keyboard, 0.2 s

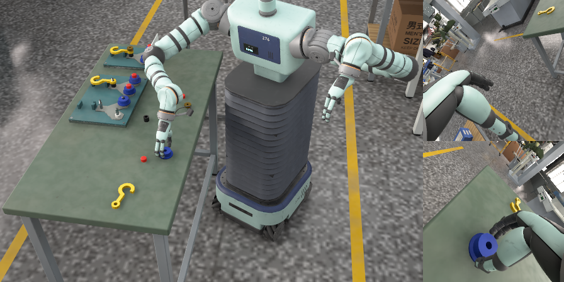R -197 1198 1310, 0 100 0, -39 0 -92, 47, tips 12 9 105, 18 69 105, 3 69 105. L 357 934 1195, 0 100 0, 58 0 82, 81, tips 13 10 103, 18 -89 104, 3 -89 105. Base. Camera 2022, -1 66 75, 100 2 0

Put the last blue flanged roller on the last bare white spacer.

R> f4 w1 x8 thumb 0 2 0 index 0 -3 0 middle 0 -3 0
